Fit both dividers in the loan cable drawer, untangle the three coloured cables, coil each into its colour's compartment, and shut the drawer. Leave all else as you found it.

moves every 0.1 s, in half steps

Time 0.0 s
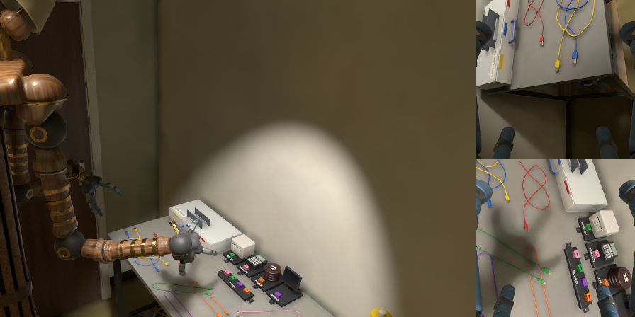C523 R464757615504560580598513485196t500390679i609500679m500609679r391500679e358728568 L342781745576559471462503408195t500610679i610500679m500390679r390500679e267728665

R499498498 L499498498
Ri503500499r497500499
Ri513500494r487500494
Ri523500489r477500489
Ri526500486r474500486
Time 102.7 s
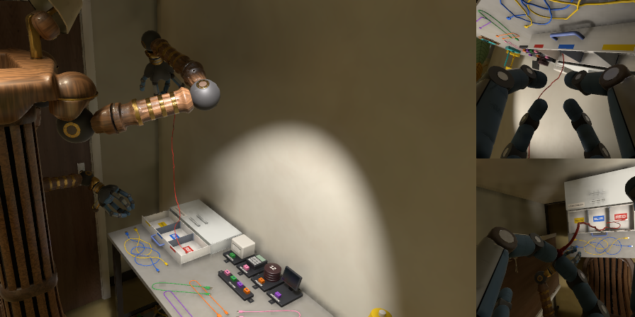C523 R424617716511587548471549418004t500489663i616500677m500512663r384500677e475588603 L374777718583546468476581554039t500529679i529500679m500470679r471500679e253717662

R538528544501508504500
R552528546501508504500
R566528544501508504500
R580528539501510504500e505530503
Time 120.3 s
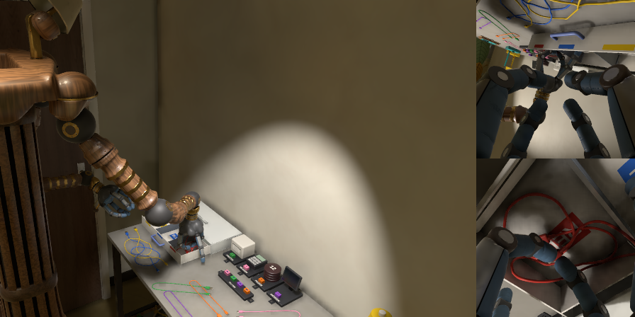C523 R459811690500600500581500559004t500489663i616500677m500512663r384500677e435705595 L374777718583546468476581554039t500529679i529500679m500470679r471500679e252717662

hold
hold
R499498498
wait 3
R502498499
hold
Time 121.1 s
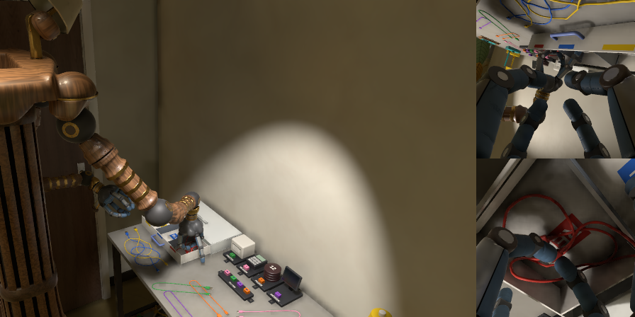C523 R459811690500600500580500559004t500489663i616500677m500512663r384500677e435705595 L374777718583546468476581554039t500529679i529500679m500470679r471500679e252717662

hold
hold
R501466507
R502434516500498500500e522482498
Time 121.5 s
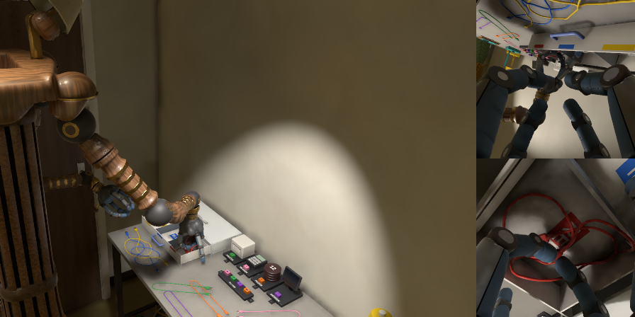C523 R459808691500600500580500559004t500489663i616500677m500512663r384500677e435705595 L374777718583546468476581554039t500529679i529500679m500470679r471500679e252717662

R507424515502496499500e529478498
R510426510502496499500e526480494
R518428506503496500500e524480488
R522428503506492498500e523480484
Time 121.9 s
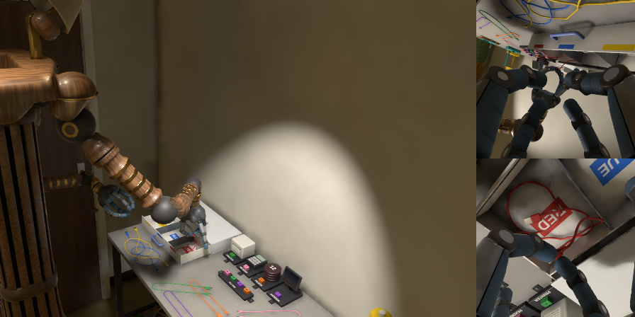C523 R462792694501600502579498562004t500489663i616500677m500512664r384500677e441700593 L374777718583546468476581554039t500529679i529500679m500470679r471500679e252717662

R530426499508488497500e525478480
R536428497507484499500e529474479
R541430493507482499500e532470479
R542430489506478498500e533468477
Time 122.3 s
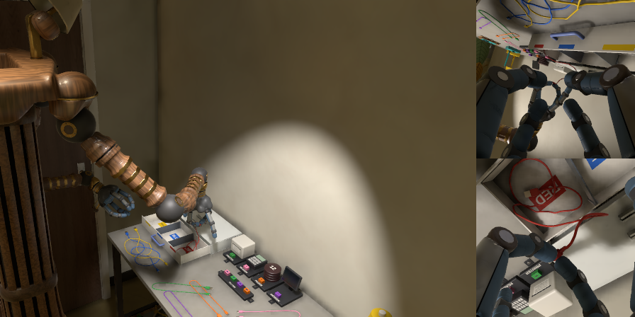C523 R470776694502600508571493570004t500489663i616500677m500512664r384500677e447695587 L374777718583546468476581554039t500529679i529500679m500470679r471500679e252717662

R542432485506476495500e530470473
R536434481506476495500e528470470
R533434474505476496500e525470464
R529434466505476496500e523470458
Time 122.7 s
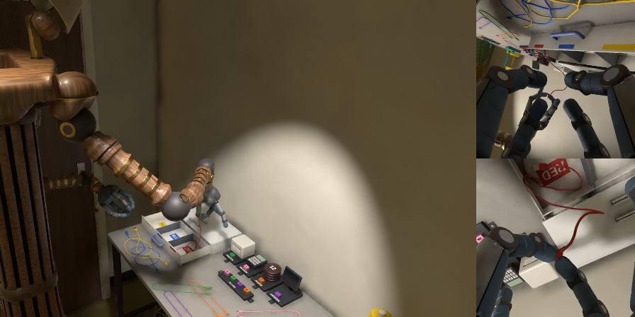C523 R479761690504599513556487582004t500489663i616500677m500512664r384500677e453688579 L374777718583546468476581554039t500529679i529500679m500470679r471500679e252717662

R530434458506474495500e521470450
R533434451506472495500e518468445
R530436448505472493500e516466443
R526442449505472493500
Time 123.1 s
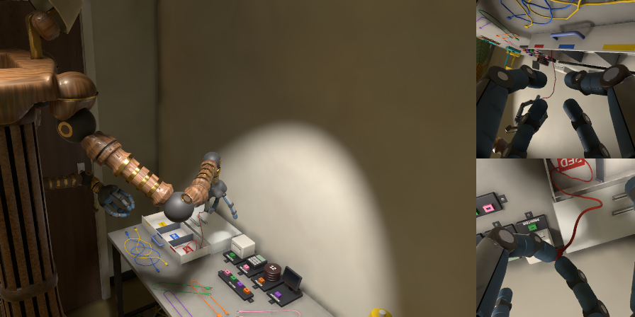C523 R487746680505598519536481591004t500489663i616500677m500512664r384500677e457681566 L374777718583546468476581554039t500529679i529500679m500470679r471500679e252717662

R520456451503474495500
R513468452501476494500
R497480451499478496500
R482488448499480496500
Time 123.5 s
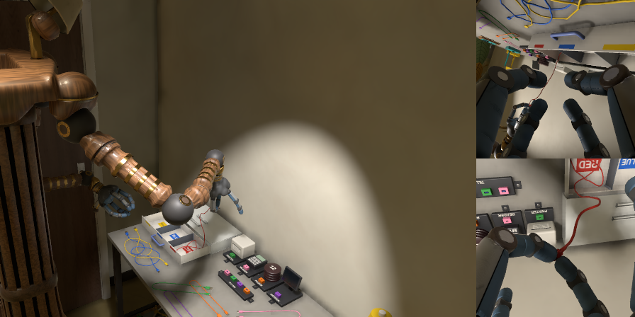C523 R490739669505598521517478596004t500489663i616500677m500512664r384500677e457677554 L374777718583546468476581554039t500529679i529500679m500470679r471500679e252717662

R465492441499482496500e480494439
R450494435499486498500e473496434
R443496441499490498500e469504442
R437500453e468510454
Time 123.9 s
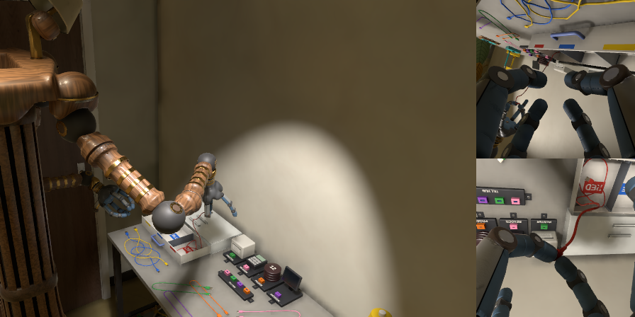C523 R480738656506597522505478597004t500489663i616500677m500512664r384500677e451677539 L374777718583546468476581554039t500529679i529500679m500470679r471500679e252717662

R428508468e471512467
R424514481497500502500e474516480
R421518491
R422518498497500502500
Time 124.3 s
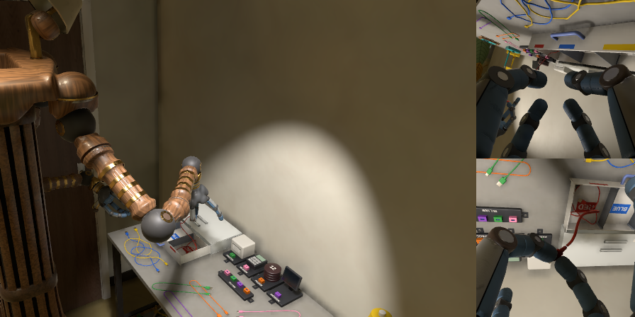C523 R465741650506598521505479598004t500489663i616500677m500512664r384500677e444681533 L374777718583546468476581554039t500529679i529500679m500470679r471500679e252717662

R425518506
R430518515496500501500
R432518524
R432520531
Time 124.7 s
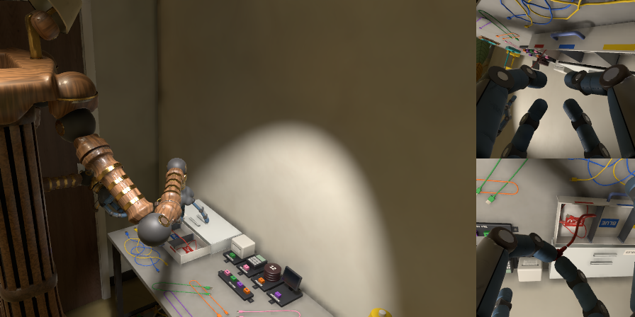C523 R449745653505598519505481598004t500489663i616500677m500512664r384500677e441686536 L374777718583546468476581554039t500529679i529500679m500470679r471500679e252717662

R433520541497500502500
R437518543
R460510527
R486502508
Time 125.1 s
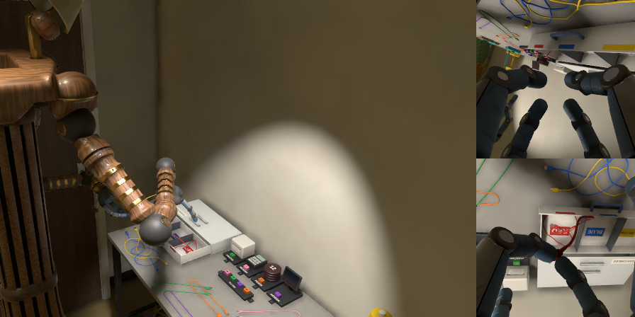C523 R437749661504598517506482598004t500489663i616500677m500512664r384500677e441692545 L374777718583546468476581554039t500529679i529500679m500470679r471500679e252717662

hold
hold
hold
hold
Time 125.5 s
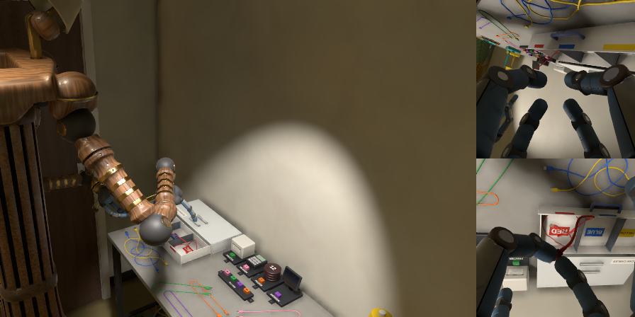C523 R437749660504598518505482598004t500489663i616500677m500512664r384500677e441692545 L374777718583546468476581554039t500529679i529500679m500470679r471500679e252717662

hold
hold
hold
hold
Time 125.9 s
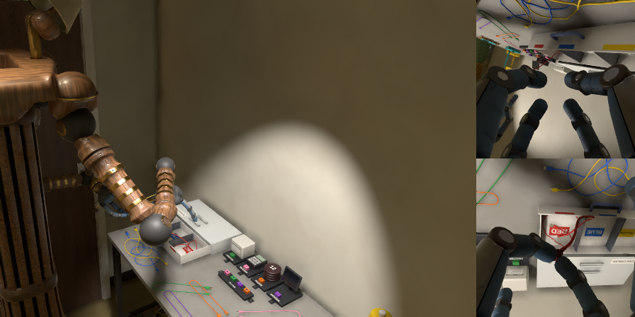C523 R437749661504598518505482598004t500489663i616500677m500512664r384500677e441692545 L374777718583546468476581554039t500529679i529500679m500470679r471500679e252717662

hold
R529502479
R560508460500502500500
R558516461498506501500
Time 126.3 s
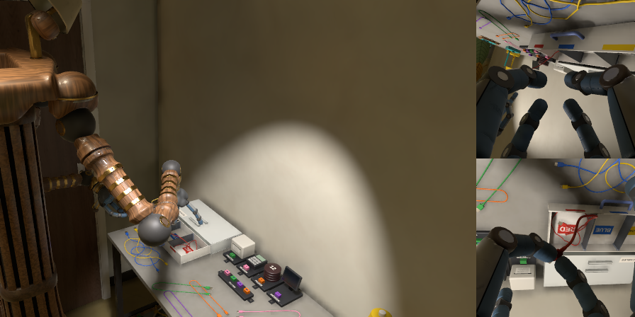C523 R445751655504598517507483598004t500489663i616500677m500512664r384500677e441689540 L374777718583546468476581554039t500529679i529500679m500470679r471500679e252717662

R538522474497508502500
R515532490496508501500
R494542505496510501500
R478542517496510501500
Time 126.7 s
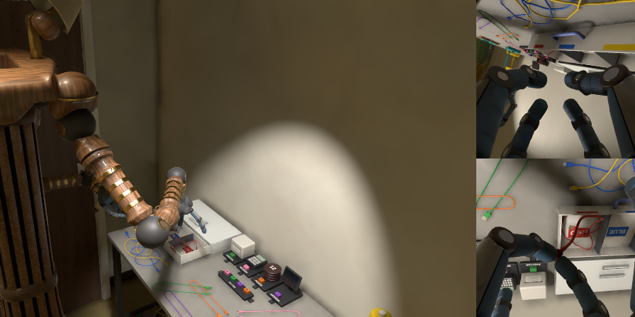C523 R448759654503599514514486598004t500489663i616500677m500512664r384500677e439691540 L374777718583546468476581554039t500529679i529500679m500470679r471500679e252717662

R470536524496508501500
R464530529496508501500
R454524532498506501500
R446516535500504500500
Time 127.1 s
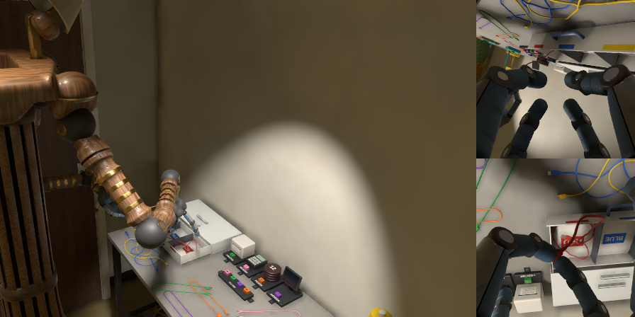C523 R439766661503599511519488597004t500489663i616500677m500512664r384500677e436697548 L374777718583546468476581554039t500529679i529500679m500470679r471500679e252717662

R442510536500504500500
R462504523
R488500507
hold
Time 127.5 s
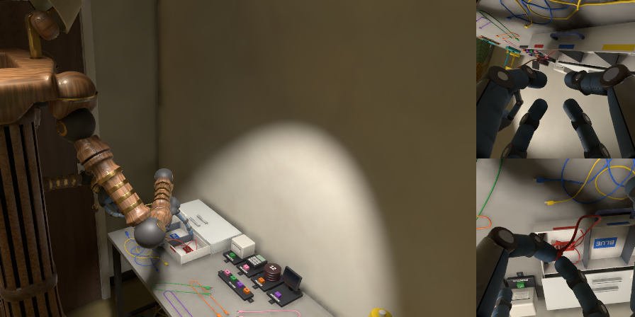C523 R433767665503599511521488597004t500489663i616500677m500512664r384500677e434701553 L374777718583546468476581554039t500529679i529500679m500470679r471500679e252717662

hold
hold
hold
R497498500
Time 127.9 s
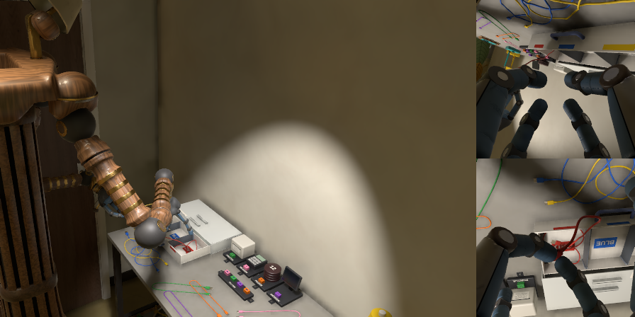C523 R433767665503599511520488597004t500489663i616500677m500512664r384500677e434700553 L374777718583546468476581554039t500529679i529500679m500470679r471500679e252717662

R512484506500484497500
R541460516502456493500
R560446524504440492500
R560446524503436490500
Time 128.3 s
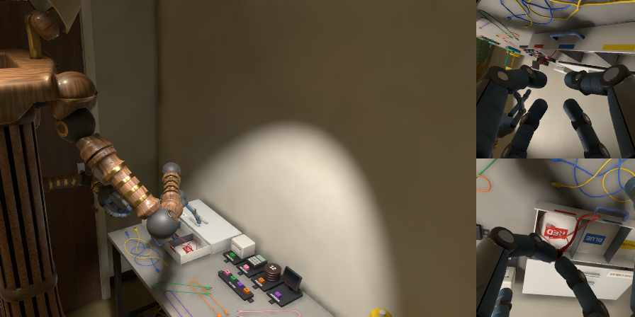C523 R443758669503599514486487598004t500489663i616500677m500512664r384500677e445692555 L374777718583546468476581554039t500529679i529500679m500470679r471500679e252717662

R552452523501434489500
R542460520503434488500
R530470515501436489500
R519480508500436490500
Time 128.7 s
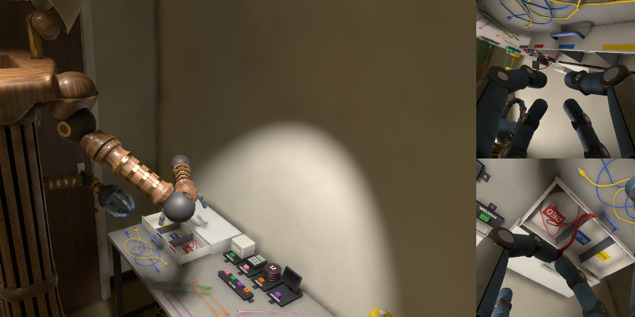C523 R452751673504599516438490578004t500489663i616500677m500512664r384500677e459676558 L374777718583546468476581554039t500529679i529500679m500470679r471500679e252717662

R508490504498434488500
R499498496498430488500
R490508490496426488500e533442507
R485516484494420487500
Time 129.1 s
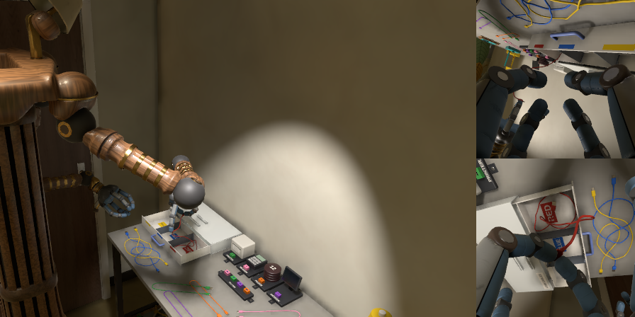C523 R451752672504599516405499533004t500489663i616500677m500512664r384500677e466664560 L374777718583546468476581554039t500529679i529500679m500470679r471500679e252717662

R482522481494416487500
R480528478494418489500
R480532475494424489500
R483534475493430491500
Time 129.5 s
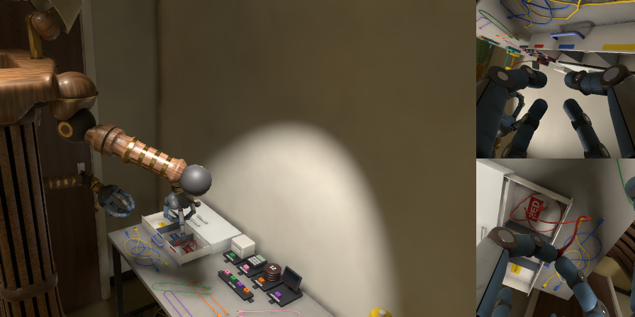C523 R447759667504599514405508471004t500489663i616500677m500512664r384500677e472653563 L374777718583546468476581554039t500529679i529500679m500470679r471500679e252717662

R487532477493444495500
R489532483495462497500
R488530494496480498500
R482528512497496500500
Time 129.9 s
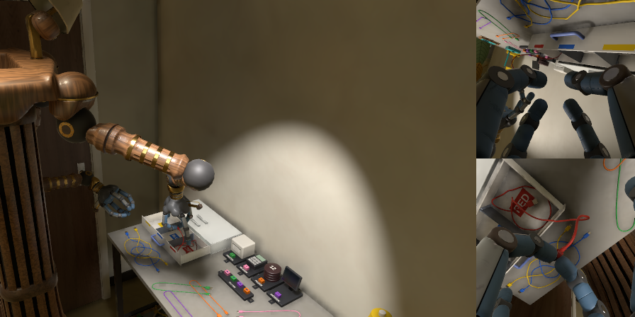C523 R445766665503599511415508448004t500489663i616500677m500512664r384500677e474649568 L374777718583546468476581554039t500529679i529500679m500470679r471500679e252717662

R472526535498510501500
R461526554497520502500
R455528562497526502500
R456528561497528502500
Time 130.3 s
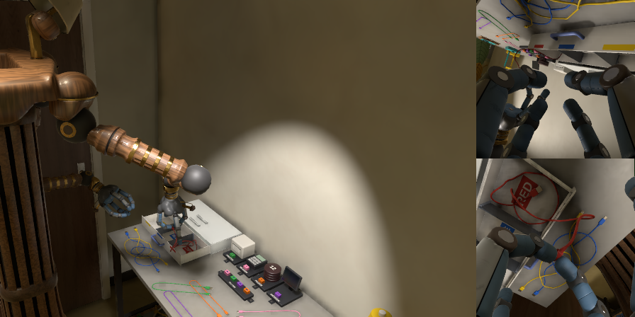C523 R437773677502600509408505462004t500489663i616500677m500512664r384500677e471660580 L374777718583546468476581554039t500529679i529500679m500470679r471500679e252717662

R466528553498536504500
R474530544500550503500
R480534536500562503500
R485534535499572506500
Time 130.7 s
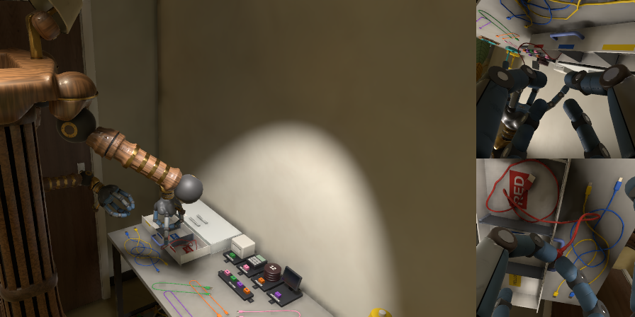C523 R432780686502600506400501503004t500489663i616500677m500512664r384500677e463674588 L374777718583546468476581554039t500529679i529500679m500470679r471500679e252717662

R490526526498558504500
R495512509500528500500
hold
hold
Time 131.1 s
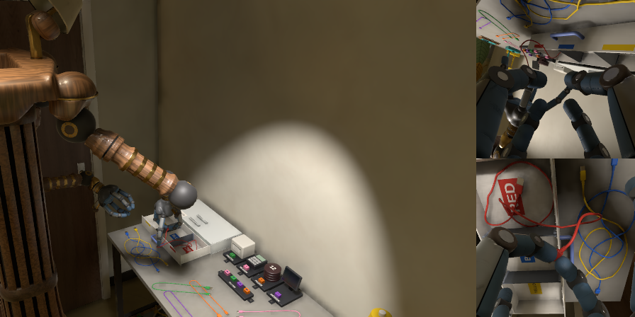C523 R431783689502600505403500523004t500489663i616500677m500512664r384500677e458682590 L374777718583546468476581554039t500529679i529500679m500470679r471500679e252717662

hold
R520472497503500500500e516478488
R542446495507500499500
R552436494507500499500
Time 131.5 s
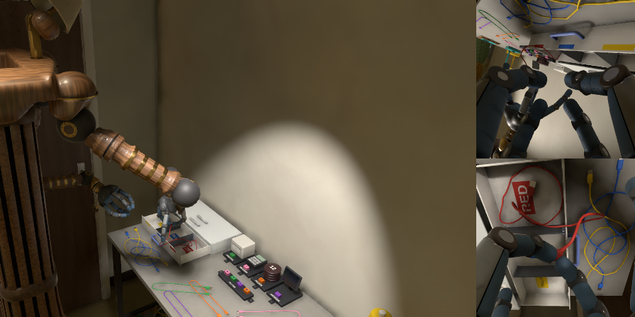C523 R437775688502600508403500523004t500489663i616500677m500512664r384500677e461678587 L374777718583546468476581554039t500529679i529500679m500470679r471500679e252717662

R552440494506502498500
R554440498506502498500
R552440502506502498500
R551442500504502499500
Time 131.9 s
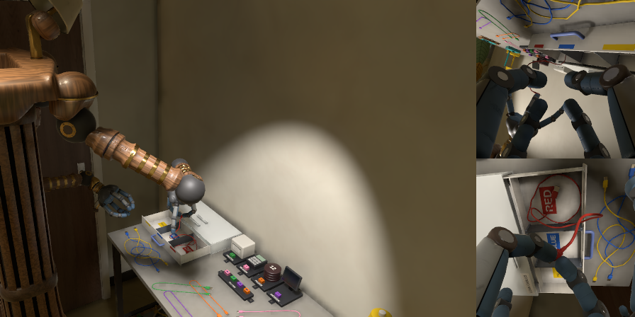C523 R449762689504599513403500525004t500489663i616500677m500512664r384500677e466670581 L374777718583546468476581554039t500529679i529500679m500470679r471500679e252717662

R552444502506502501500
R552444504507502499500
R553444506506502498500
R555444508506502498500
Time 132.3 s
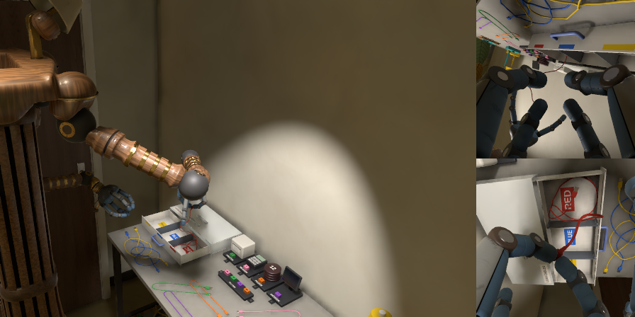C523 R462750690504598517404500526004t500489663i616500677m500512664r384500677e469664576 L374777718583546468476581554039t500529679i529500679m500470679r471500679e252717662

R556444509506504498500
R560440514507504499500e516464498
R565434517507504499500
R565436517506502498500
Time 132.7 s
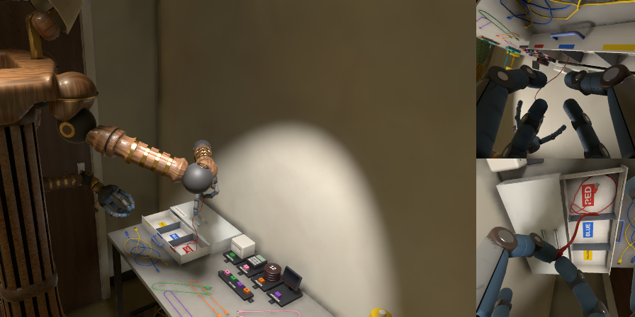C523 R476736694505597522404499529004t500489663i616500677m500512664r384500677e472656575 L374777718583546468476581554039t500529679i529500679m500470679r471500679e252717662

R559444517506504498500
R548460505506506501500
R537476488503506500500
R521498465501508502500
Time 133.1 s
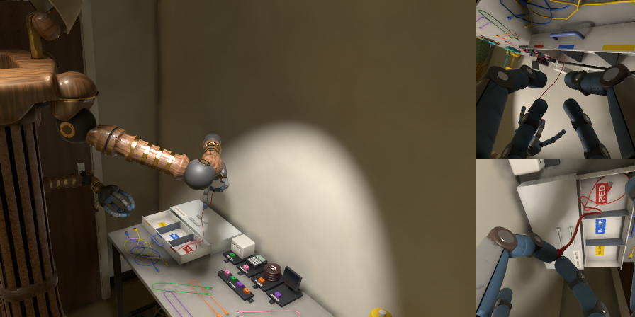C523 R486729694506597524406498533004t500489663i616500677m500512664r384500677e473652574 L374777718583546468476581554039t500529679i529500679m500470679r471500679e252717662

R505518442500512503500
R493534427498514504500e485516443
R483542421495514504500
R470544434495514504500
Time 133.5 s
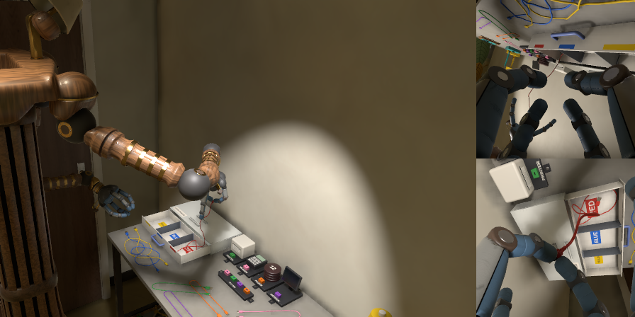C523 R485737678506597522410495543004t500489663i616500677m500512664r384500677e470655561 L374777718583546468476581554039t500529679i529500679m500470679r471500679e252717662

R460544450495514504500
R456542461495512504500
R451542467495512504500
R445542470495512504500
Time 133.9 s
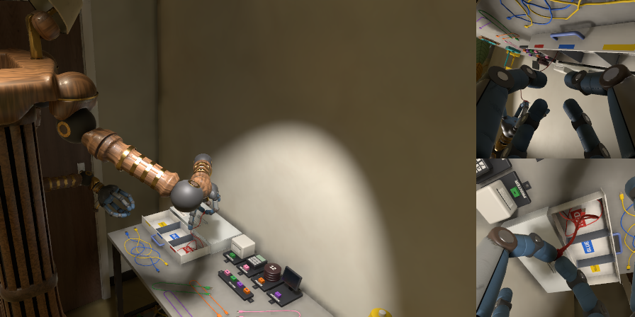C523 R475747669505598519415494552004t500489663i616500677m500512664r384500677e465663553 L374777718583546468476581554039t500529679i529500679m500470679r471500679e252717662

R440544473495510504500
R434546476494510502500
R433542480494510502500e483528498
R457524488e493512501
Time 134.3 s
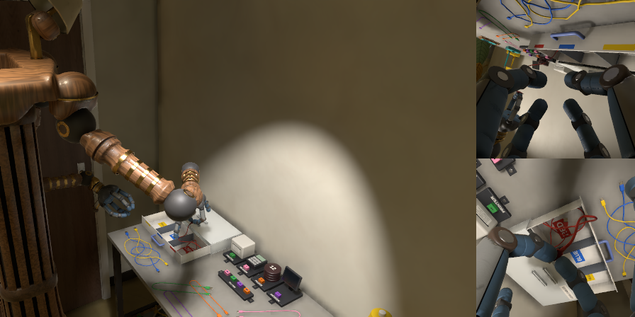C523 R462756664504599515419495558004t500489663i616500677m500512664r384500677e460670551 L374777718583546468476581554039t500529679i529500679m500470679r471500679e252717662

hold
hold
R498498501
hold
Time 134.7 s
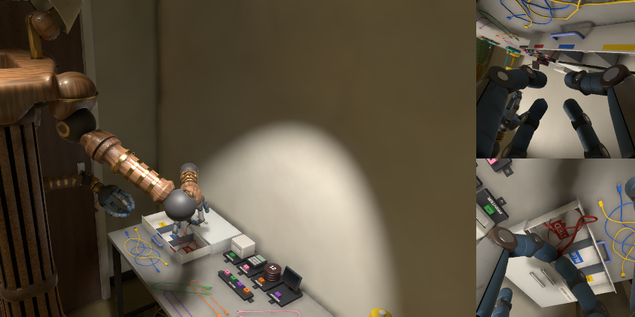C523 R461757664504599515419495558004t500489663i616500677m500512664r384500677e460670551 L374777718583546468476581554039t500529679i529500679m500470679r471500679e252717662

R497498500
hold
R489500519500490500500
R476506553498474497500
R466510573496466495500
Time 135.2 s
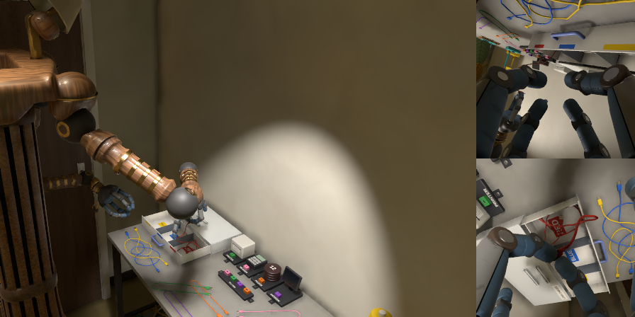C523 R459757669503599515414496550004t500489663i616500677m500512664r384500677e462670557 L374776717583546468476581554039t500529679i529500679m500470679r471500679e252717662

R463514573496466495500
R461520564498472497500
R461524554498478497500
R465528543498486497500
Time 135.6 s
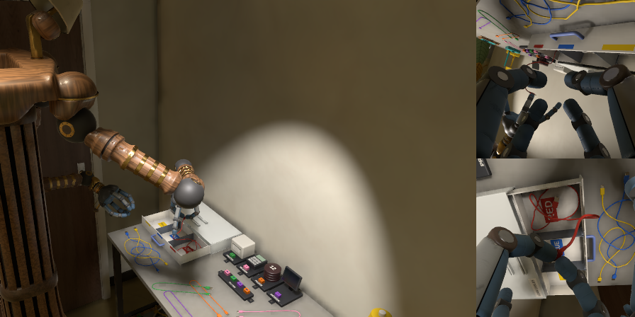C523 R451762684503599512405499530004t500489663i616500677m500512664r384500677e465671574 L374777718583546468476581554039t500529679i529500679m500470679r471500679e252717662

R466532535497494500500
R463542527496502501500
R459558520496506501500
R456568515494506502500
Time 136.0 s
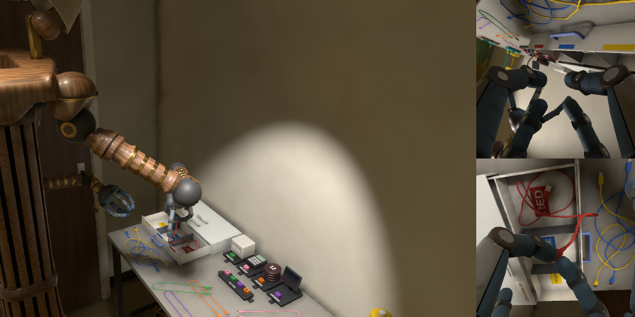C523 R443773690502600508404500529004t500489663i616500677m500512664r384500677e462677585 L374777718583546468476581554039t500529679i529500679m500470679r471500679e252717662

R455572511494508502500
R459566507494510502500e472534535
R465558505496512501500e475530530
R475546504496516501500
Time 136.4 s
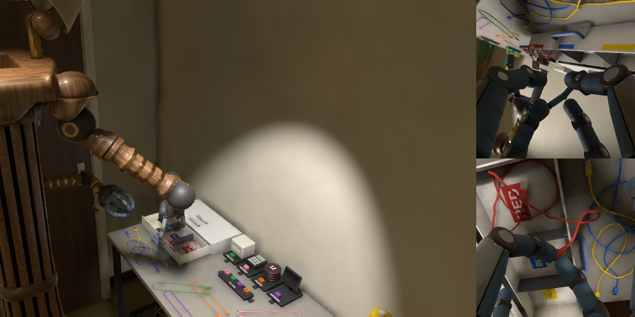C523 R434788692501600503407500536004t500489663i616500677m500512664r384500677e455685593 L374777718583546468476581554039t500529679i529500679m500470679r471500679e252717662

R485530504498520501500
R498518507500526500500
R503516510498538501500
R508514514498550501500
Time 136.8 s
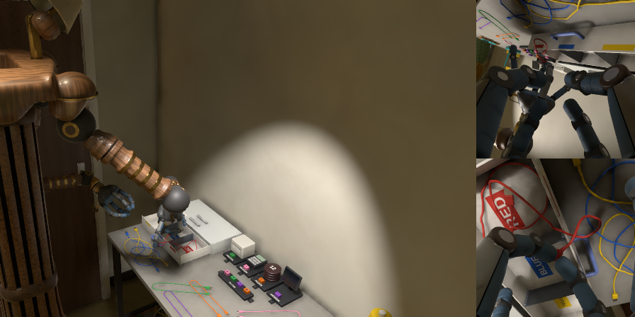C523 R433794694500600501417499556004t500489663i616500677m500512664r384500677e450691596 L374777718583546468476581554039t500529679i529500679m500470679r471500679e252717662

R514512514500560500500
R519510518500568500500
R525508518499576498500e470526517
R529506520499582498500e471522518
